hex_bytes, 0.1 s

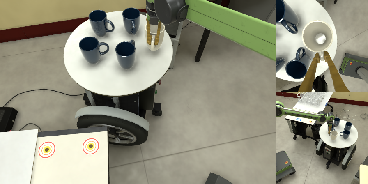R 58 724 682, 0 100 1, 99 0 -13, 10. Camera 1608, -1 86 50, 100 1 0

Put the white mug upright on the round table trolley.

8297FF86F7FA7FE7C1FFF
